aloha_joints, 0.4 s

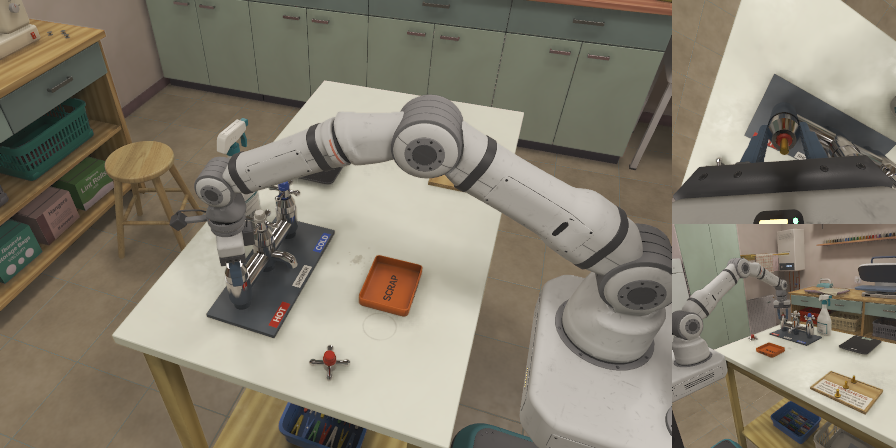R joints -8 54 63 0 62 155, 749 101 113, 1 0 -100, 55 -83 1, 43. Torso joints 580. Base. Camera 279 728 900, 28 -70 -66, -93 -36 -1
[-0.147, 0.951, 1.093, -0.004, 1.087, 2.705, 0.39, 0.580, 0.000, 0.000, 0.000]

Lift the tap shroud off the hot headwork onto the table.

[-0.147, 0.902, 1.054, -0.004, 1.175, 2.704, 0.35, 0.580, 0.000, 0.000, 0.000]
